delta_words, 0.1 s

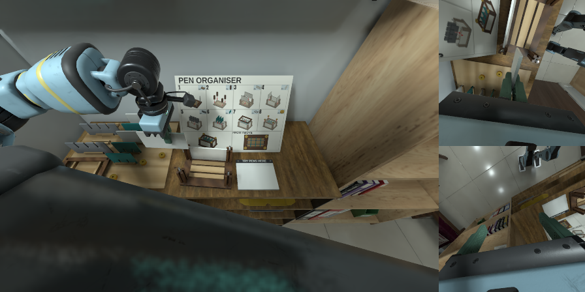R 366 183 57, 0 100 0, -97 0 26, 110. L -158 361 298, -1 100 2, -5 1 -100, 4. Base. Head 15 53. Camera 543, 0 80 60, 100 0 0

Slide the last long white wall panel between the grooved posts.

R right 0 tipaway 0 L right 46 up 1 near 27 tipnear 1 cw 1 close 4 B500500500
